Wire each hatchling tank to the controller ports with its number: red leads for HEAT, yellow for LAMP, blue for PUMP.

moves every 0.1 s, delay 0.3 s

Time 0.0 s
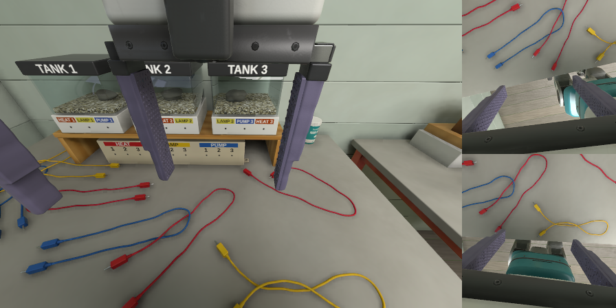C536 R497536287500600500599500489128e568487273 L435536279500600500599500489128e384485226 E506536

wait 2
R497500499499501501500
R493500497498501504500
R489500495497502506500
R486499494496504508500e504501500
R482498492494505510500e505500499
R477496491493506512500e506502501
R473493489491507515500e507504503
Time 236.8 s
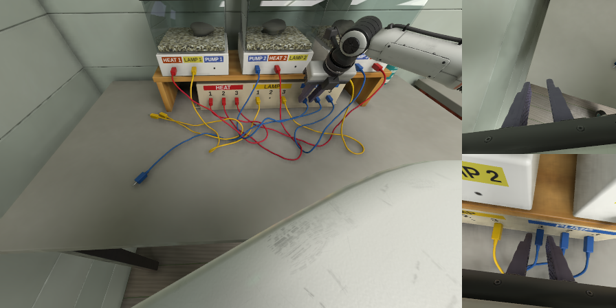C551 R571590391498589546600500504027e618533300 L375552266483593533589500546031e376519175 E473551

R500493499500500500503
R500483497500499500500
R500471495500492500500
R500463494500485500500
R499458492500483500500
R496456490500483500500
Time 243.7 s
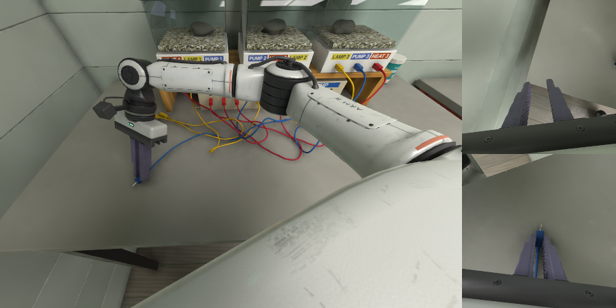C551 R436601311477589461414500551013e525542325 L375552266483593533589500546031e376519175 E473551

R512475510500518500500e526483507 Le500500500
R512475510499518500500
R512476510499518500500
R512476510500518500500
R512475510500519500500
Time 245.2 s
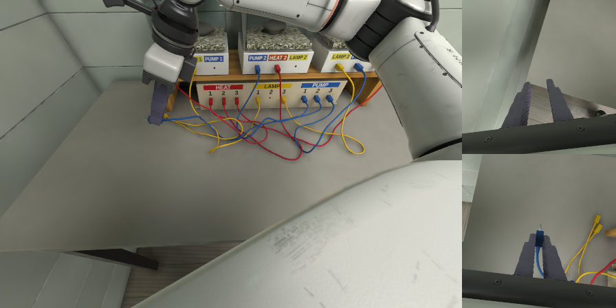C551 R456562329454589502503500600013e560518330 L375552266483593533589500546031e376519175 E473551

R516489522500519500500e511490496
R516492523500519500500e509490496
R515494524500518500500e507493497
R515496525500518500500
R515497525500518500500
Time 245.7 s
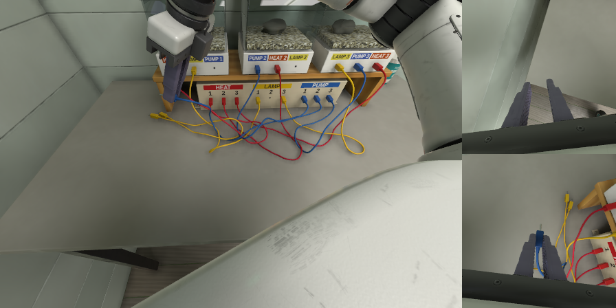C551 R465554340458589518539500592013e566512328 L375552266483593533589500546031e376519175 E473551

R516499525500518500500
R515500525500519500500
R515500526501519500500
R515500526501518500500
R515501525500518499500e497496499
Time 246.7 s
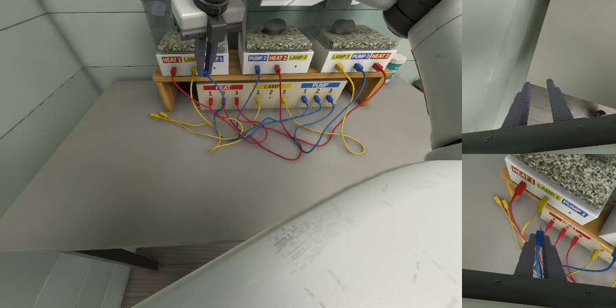C551 R482553369479589541589500545013e568508326 L375552266483593533589500546031e376519175 E473551

R506514517501518500500
R502514510500517500500
R499509504500510500500
hold
hold
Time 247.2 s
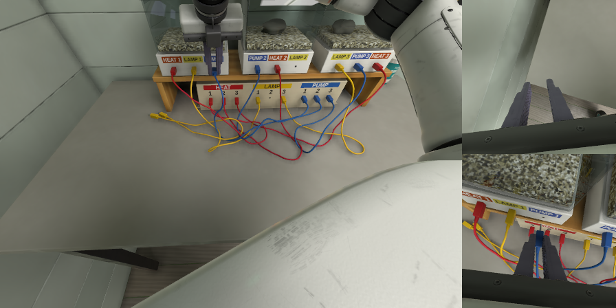C551 R487559380495589545599500510013e562510328 L375552266483593533589500546031e376519175 E473551

hold
R499500504
R499500508
R499500508
R500500506
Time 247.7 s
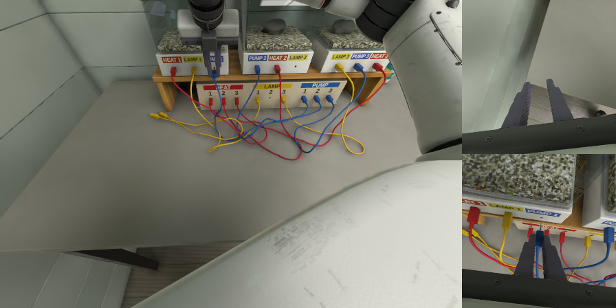C551 R487561381497589546600500505013e560510328 L375552266483593533589500546031e376519175 E473551

R500500506501500500500
R499500507e498497499
R499500509502500500500
R499500509
R499499509
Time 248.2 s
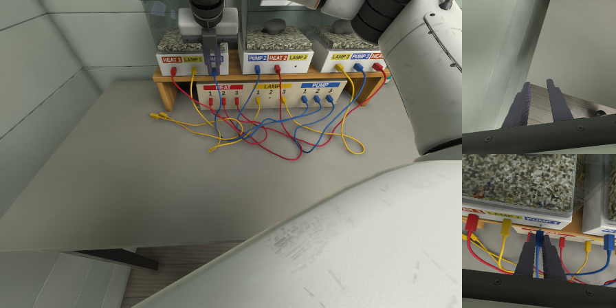C551 R486561384497589546600500505013e558511328 L375552266483593533589500546031e376519175 E473551

hold
hold
R499501511503500501500
R499502516
R499502518504500500500
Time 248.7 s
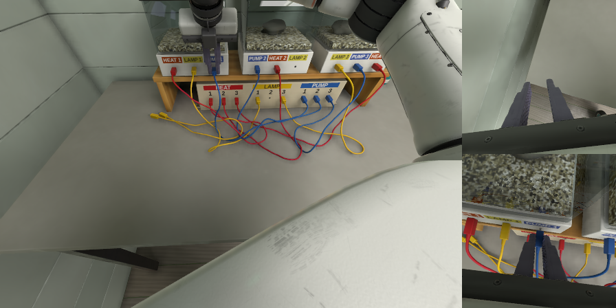C551 R486561387498589546600500505013e557510328 L375552266483593534589500546031e376519176 E473551

R499503518505500500500
R499503518
R499503517
R499502512503500502500
R500501506501500502500
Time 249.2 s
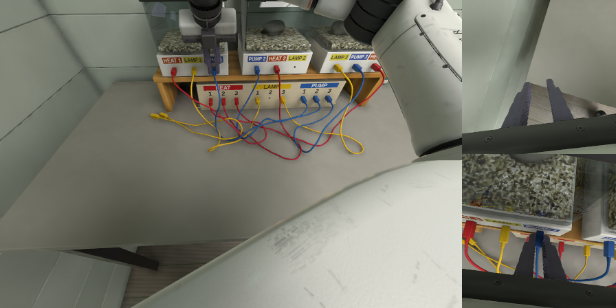C551 R486561389499589546600499505013e555511329 L375552266482592534589500546031e376520176 E473551

R500500501501500501500
R500499498500500500500
R500499497
hold
hold
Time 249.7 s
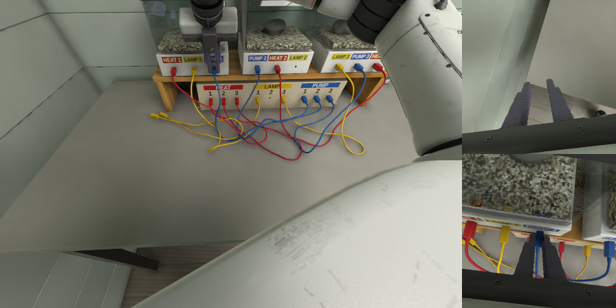C551 R486561388498589546600500505013e557511328 L375552266483593533589500546031e376519175 E473551

R500499497500500500514
hold
R500499497
hold
hold
hold
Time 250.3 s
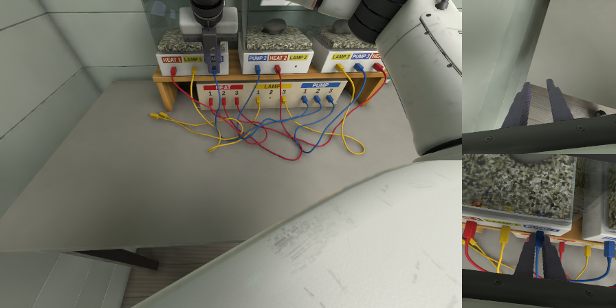C551 R486561388498589546600500505014e557511328 L375552266483593533589500546031e376519175 E473551

hold
hold
hold
R500494496
R498487492
R490481488
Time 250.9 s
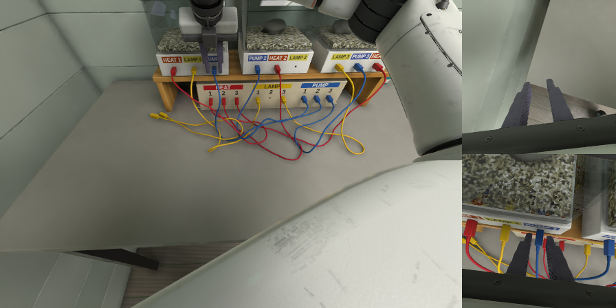C551 R486561387498589546600500505027e557511328 L375552266483593533589500546031e376519175 E473551

R479479485501498500473
R466484486502497500500e473487494
R457491489502497500500
R452497492503495500500
R451501494504494501500
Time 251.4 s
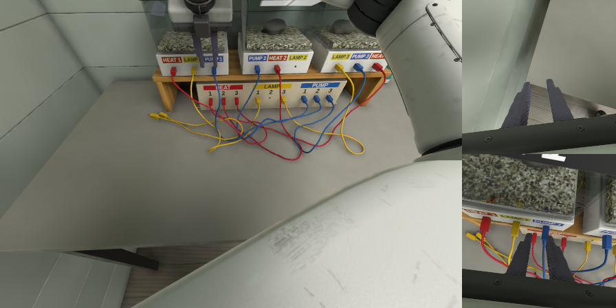C551 R481553382497588547600500506027e553507327 L375552266483593533589500546031e376519175 E473551

R451502494504493501500
R452501494505491501500
R452502494506490502500e470504490
R452503495507489502500e472504489
R453508497507489502500e473508489
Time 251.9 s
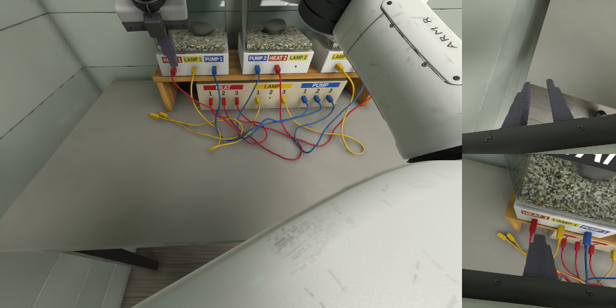C551 R456551377492586551599500516000e532506323 L375552266482593533589500546031e376519175 E473551

R455515500506489503500e476513491
R462525505506490503500
R470534510506491503500
R482541514505492502500
R492545517504493502500
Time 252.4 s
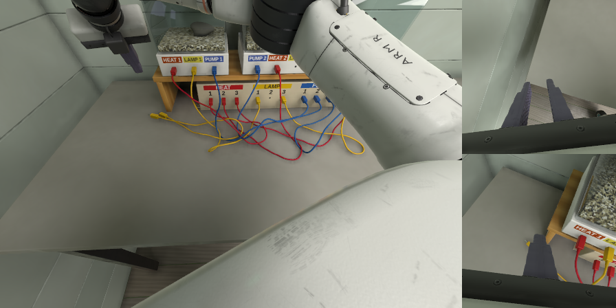C551 R429555375478579557594500535000e516511317 L375552266483593533589500546031e376519175 E473551

R499546519503494502500
R501545518502495502500e506523507
R502542516
R501537514501499501500
R500528510
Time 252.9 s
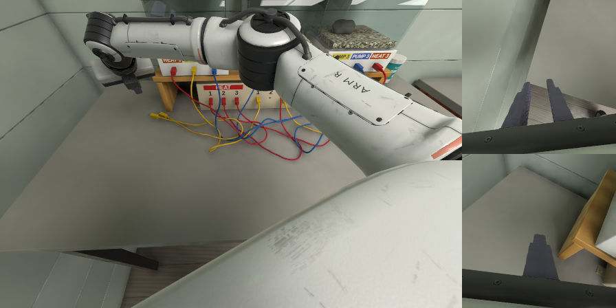C551 R420578383467573560588500548000e513525319 L375552266483593533589500546031e376519175 E473551

R501518508
R501508504
R500502500500499500500
hold
hold
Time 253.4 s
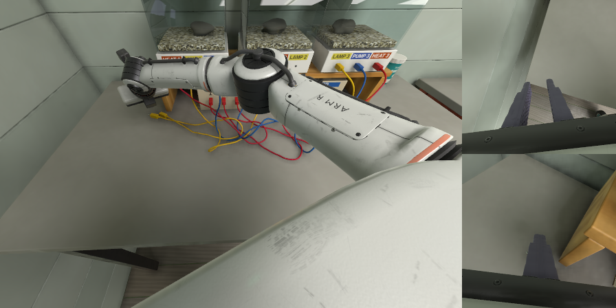C551 R421595390465572560586500551000e512536318 L375552266483593533589500546031e376519175 E473551

R500504500
R500508500
R500510500
R500509499
R501506492
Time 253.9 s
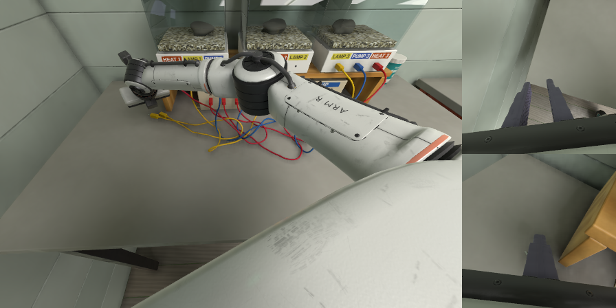C551 R421597390464572560586500551000e512536319 L375552266483593533589500546031e376519175 E473551

R501502483
R501499476
R501501469e509488506
R501502467
R501503466
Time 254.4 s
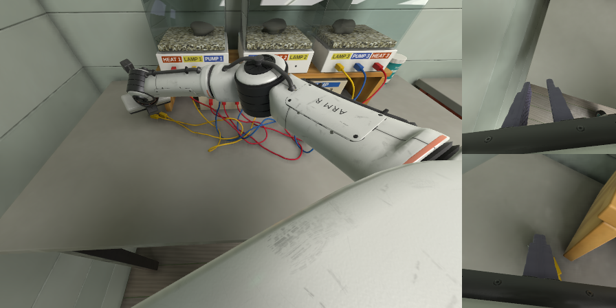C551 R421600386464572560586500551000e514537320 L375552266483593533589500546031e376519175 E473551

R501503466
R501503466
R500502466e499493499
R500501466
R500501466
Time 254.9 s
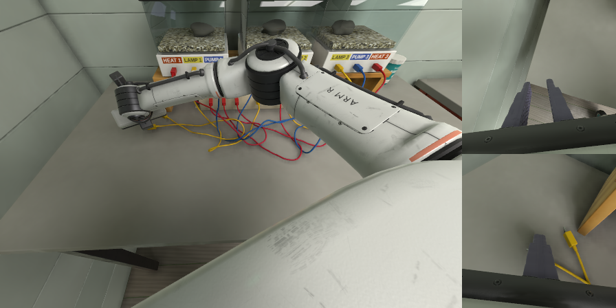C551 R422600369464571560586500551000e518533322 L375552266483593533589500546031e376520175 E473551

R500499468
R500489477
R500478487e499484498
R501475495
R500481498
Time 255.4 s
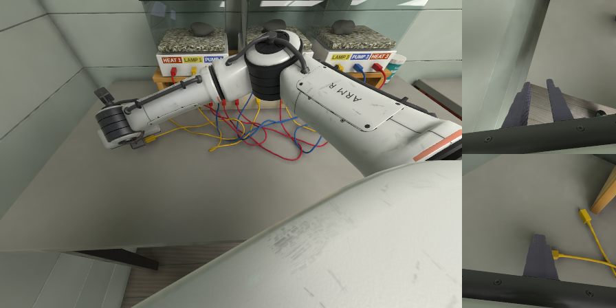C551 R422600350464571560586500551000e517530321 L375552266483593533589500546031e376520175 E473551

R500490501
R500496501
hold
hold
R500498501
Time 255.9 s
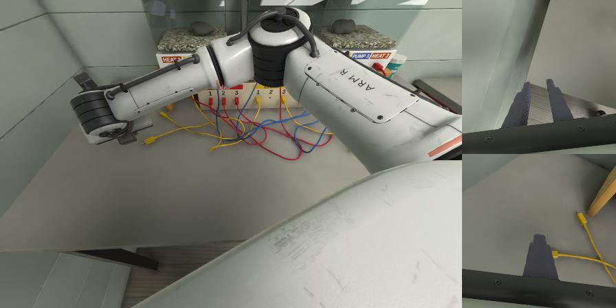C551 R422590346464572560586500551000e518523321 L375552266483593533589500546031e376519175 E473551

R500495501
R500494500
R500494499
R500493500
R501493501
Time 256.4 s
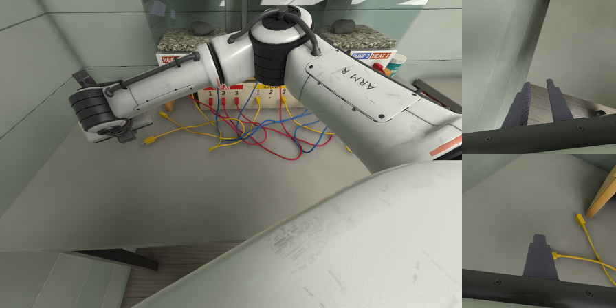C551 R422589347464572560586500551000e518523321 L375552266483593533589500546031e376519175 E473551

R502494501
R502495500
R503495500499497500500
R504496501499493499500
R506497502498489498500
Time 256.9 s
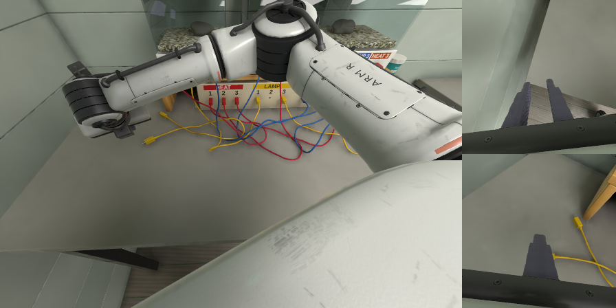C551 R423585347464572560586500551000e519521321 L375552266483593533589500546031e376519175 E473551

R505498501497485498500e525496510
R505498502497482498500e526497510
R506499501497481497500e525500509
R506500501497482497500e522501507
R506501501498482497500
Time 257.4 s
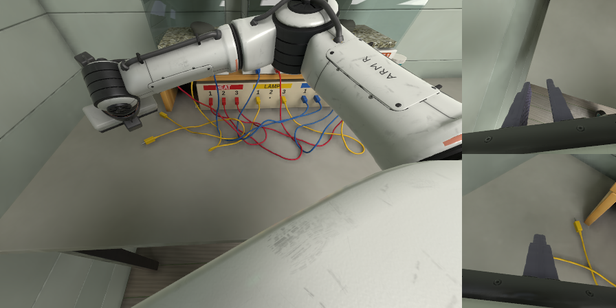C551 R425583347457574551576500565000e527520325 L375552266483593533589500546031e376519175 E473551

R506501502498482497500
R506503502498482496500
R505504502499481496500
R504505501499481496500
R503505500499481496500
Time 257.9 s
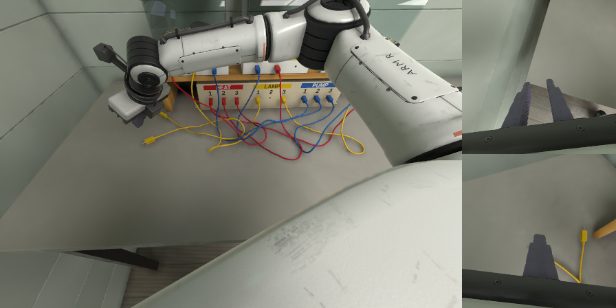C551 R428583348447579530549500587000e539521329 L375552266483593533589500546031e376519175 E473551

R503506500499481496500
R502506501500482496500
R501506500500482496500
R500507500500481496500
R500507500501481496500
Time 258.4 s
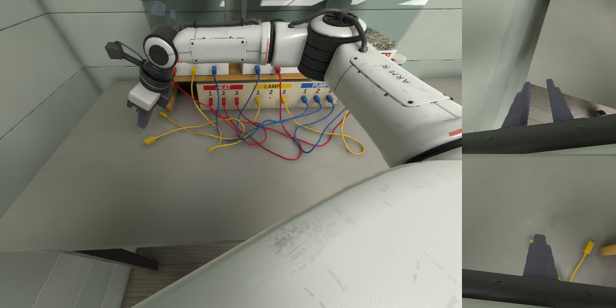C551 R431586348446584508515500599000e541527330 L375552266483593533589500546031e376519175 E473551

R500507500502482496500
R500506500501483496500
R500506500501487497500
R500506500501492499500
R501504500501496500500
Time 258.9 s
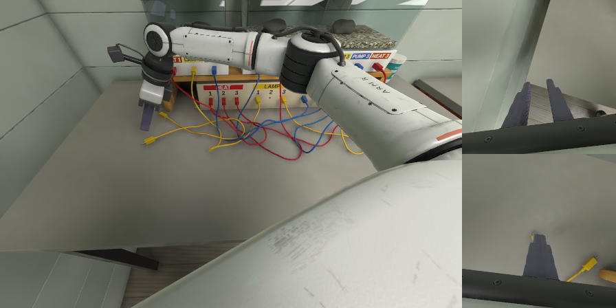C551 R431589348453588490480500598000e533532328 L375552266483593533589500546031e376519175 E473551

hold
R500500501
Re498496499
hold
hold
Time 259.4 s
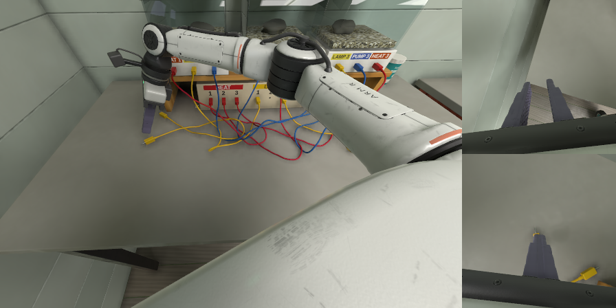C551 R431592348457589485466500594000e528534327 L375552266483593533589500546031e376519175 E473551

R500504499
R500509499
R500512499
R499511499500500500535
R500506499
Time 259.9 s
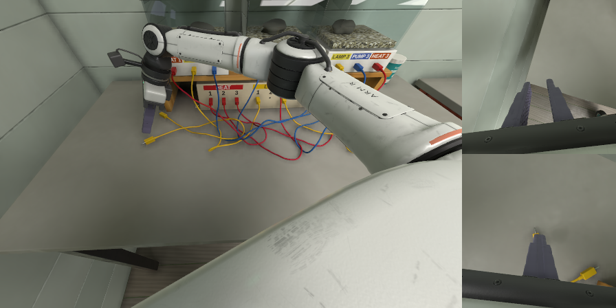C551 R431592348457589485466500594000e528534327 L375552266483593533589500546031e376519175 E473551

hold
hold
hold
hold
hold
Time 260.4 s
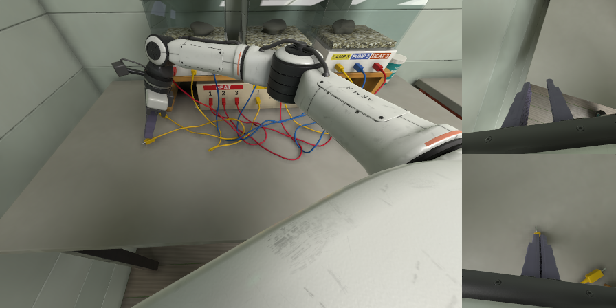C551 R431597348457589485466500594012e528536327 L375552266483593533589500546031e376519175 E473551

hold
R499505500
R499509500
R500511500
R500509501
R500506500
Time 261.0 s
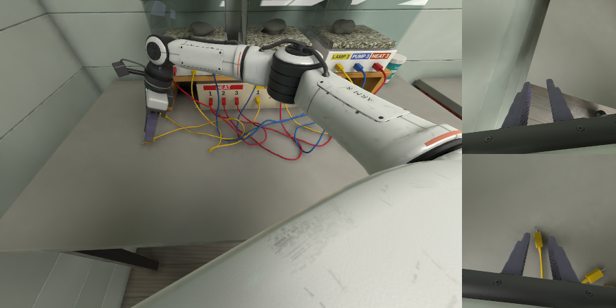C551 R431597348457589485466500594035e528536327 L375552266483593533589500546031e376519175 E473551

hold
hold
R501500501500500499465
hold
R500500500500500500500
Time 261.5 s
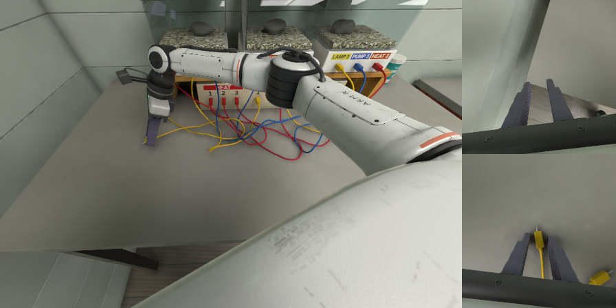C551 R431601348457589485466500594035e528539327 L375552266483593533589500546031e376519175 E473551

hold
hold
R500500500
hold
hold
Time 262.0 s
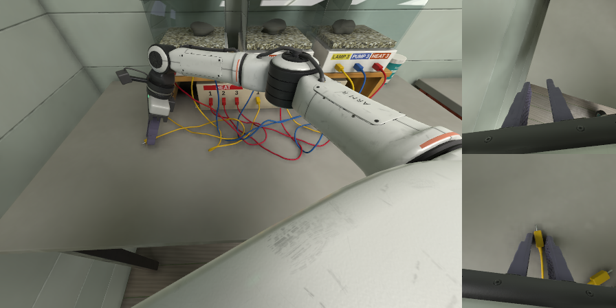C551 R431601348457589485466500594014e528538326 L375552266483593533589500546031e376519175 E473551

R499492500500507500500e508490502
R499483499500515500500
R501471498500517500500
R501463497500517500500
R503456498499517500500e510470501
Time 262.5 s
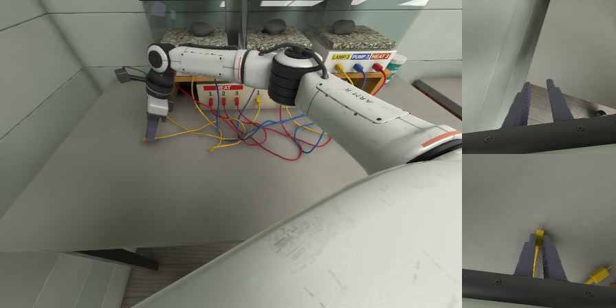C551 R431599348456589488474500597013e529537327 L375553266483593533589500546031e376520175 E473551

R507454498499517500500e512466499
R513455500500517500500
R521458504500517500500
R528463507499517500500
R534469508499517500500
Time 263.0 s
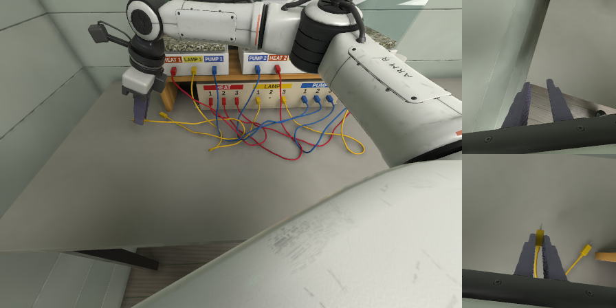C551 R433577347454589504507500600013e536522328 L375552266483593533589500546031e376519175 E473551

R537473509499517500500
R540477511499517500500e531482496
R542481512500517499500
R543484512500517499500
R545488512500517499500
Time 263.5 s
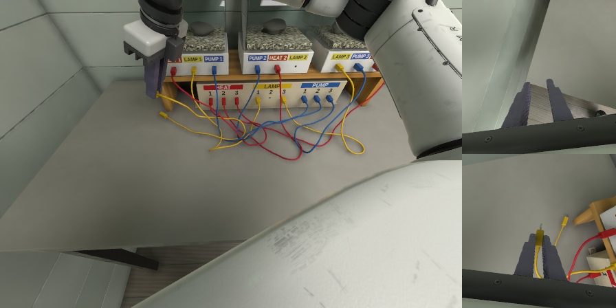C551 R451558351457589518539500592013e551510328 L375552266483593533589500546031e376519175 E473551

R546492512499517500500
R546496512500517500500e532497492
R546499512500517499500e530497491
R546499512500517499500e528500491
R546500512499517499500e527502491
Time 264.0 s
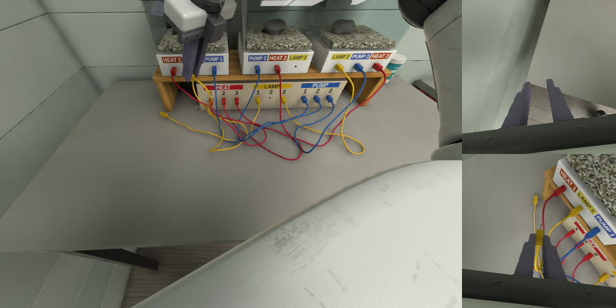C551 R473551357464589530565500576013e570505325 L375552266483593533589500545031e376519175 E473551

R546500512499517500500
R547500512500517500500
R547500512500517499500
R546500512500517499500
R546501512500517499500
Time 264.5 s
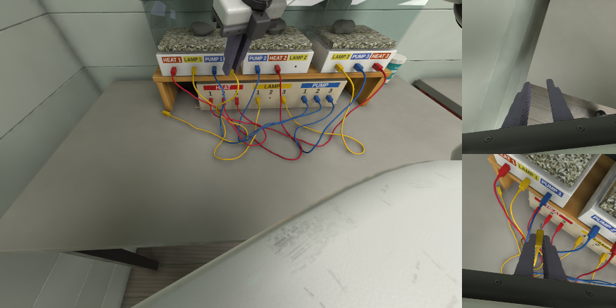C551 R501551365477589540588501548013e587506319 L375552266483593533589500545031e376519175 E473551

R544504513500518499500e519506490
R534518513500518500500e510506495
R521533514500516500500e504508500
R510542514500509499500
R503545512
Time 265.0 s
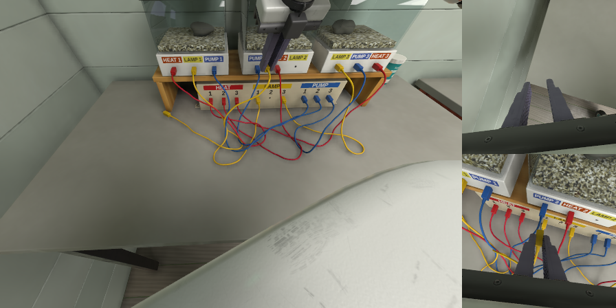C551 R526553372492589545599501516013e599510314 L375552266483593534589500546031e376519175 E473551

R500546511
R502546511
R510540512
R518532511
R518522508
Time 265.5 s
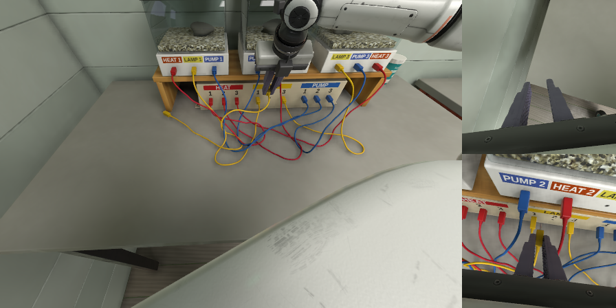C551 R530577379498589546600500505013e600517316 L375552266483593533589500546031e376519175 E473551

R513514505
R507506503
hold
R500500500
hold
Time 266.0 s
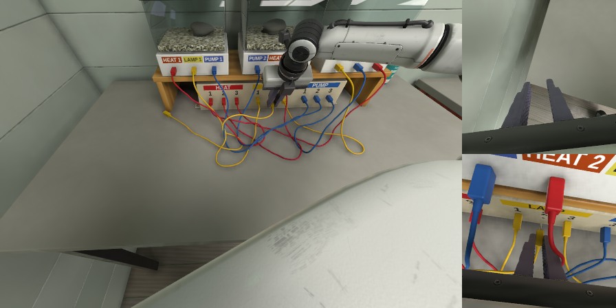C551 R538591383498589546600500505013e604524314 L375552266483593533589500546031e376519175 E473551

hold
R499500503
R499500506e497497502
R499500507e497497502
R500499506e497498502
R500500506501501500500e498497501
R500500507e499500501
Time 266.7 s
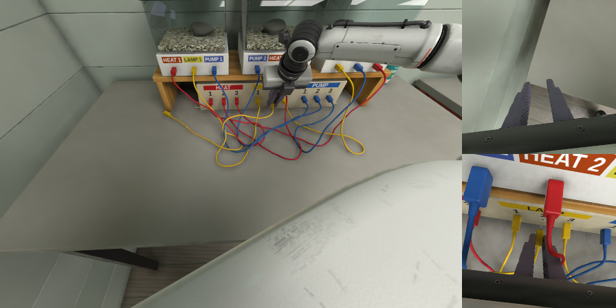C551 R538591385498589546600500505013e603523315 L375552266483593533589500546031e376519175 E473551

R499500509502500500500e499501501
R499501510
R499500509
hold
hold
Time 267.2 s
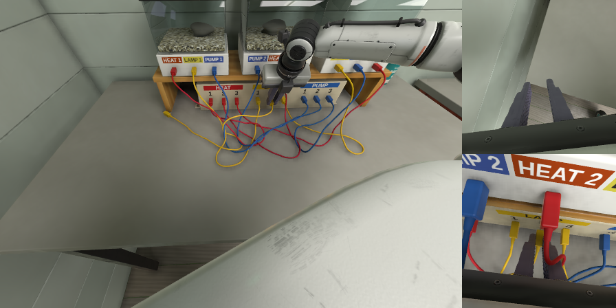C551 R538591388498588547600500504013e602523316 L375552266483593534589500546031e376519175 E473551

R499502511502499501500
R499503516503499501500
R499503518504500500500
R499504519504500500500
hold
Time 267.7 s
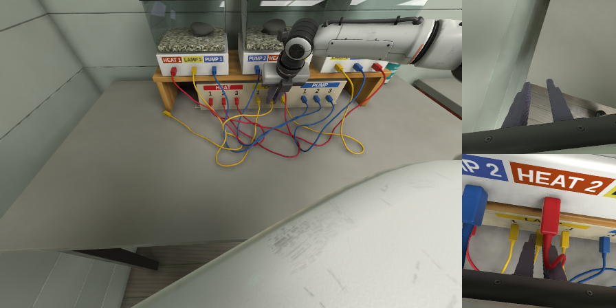C551 R538591390498588547600500504013e601523317 L375552266483593534589500546031e376519176 E473551

R499504517
R499502511503500501500
R499501505501500501500
R499500501500500501500
R499499497
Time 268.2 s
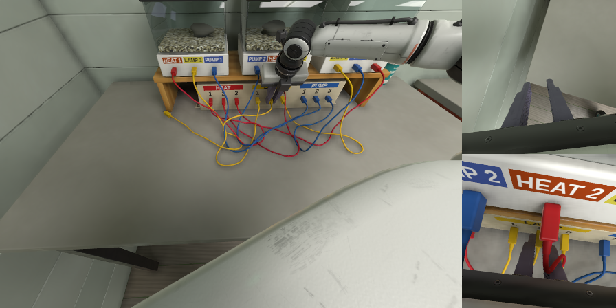C551 R538591391499588547600499504014e600523318 L375552266483592534589500546031e376520177 E473551

R499499497
R499499497499499500500
hold
hold
R499499497500500500514
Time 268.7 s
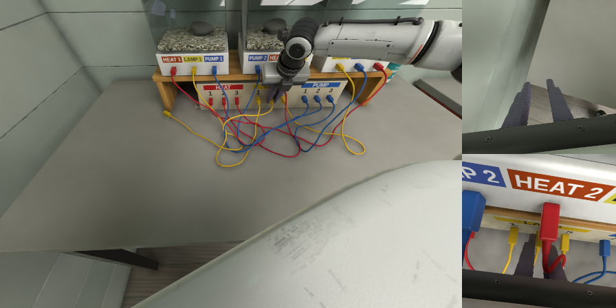C551 R538591390498588547600500504013e601523316 L375552266483593533589500546031e376519175 E473551

hold
hold
hold
R501500499
hold
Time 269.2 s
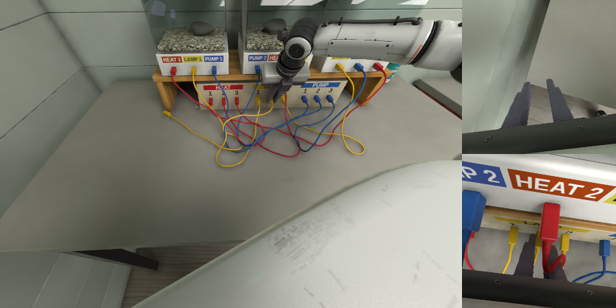C551 R538591390498588547600500504014e601523316 L375552266483593533589500546031e376519175 E473551

hold
hold
R500494495
R499487490
R497477483500499501500
